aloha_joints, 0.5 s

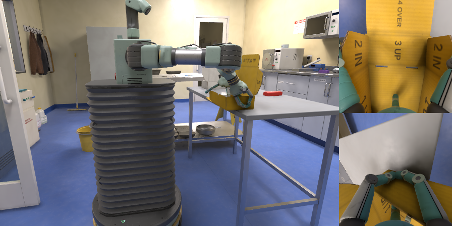R joints 90 28 -101 99 -151 86 92, 622 -118 828, 55 -2 -84, -67 59 -45, 14, tips 0 -7 144, 6 2 143, -28 16 145. L joints 97 12 -111 68 -120 106 49, 592 138 827, 0 28 -96, 87 47 14, 142, tips 0 109 127, 97 -56 127, -96 -55 128. Torso joints 262. Base. Camera 9 -1133 1071, 17 95 -25, 98 -17 -1
[1.693, 0.216, -1.937, 1.183, -2.091, 1.857, 0.862, 1.00, 0.000, 0.109, 0.127, 0.097, -0.056, 0.127, -0.096, -0.055, 0.128, 1.566, 0.488, -1.758, 1.734, -2.628, 1.503, 1.600, 0.10, 0.000, -0.007, 0.144, 0.006, 0.002, 0.143, -0.028, 0.016, 0.145, 0.262, 0.000, 0.000, 0.000]

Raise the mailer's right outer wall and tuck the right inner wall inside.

[1.681, 0.184, -1.972, 1.154, -2.100, 1.876, 0.851, 1.00, 0.000, 0.109, 0.128, 0.096, -0.055, 0.128, -0.093, -0.052, 0.131, 1.590, 0.486, -1.750, 1.737, -2.607, 1.519, 1.583, 0.00, 0.000, 0.013, 0.133, -0.018, -0.010, 0.125, -0.003, 0.001, 0.134, 0.262, 0.000, 0.000, 0.000]
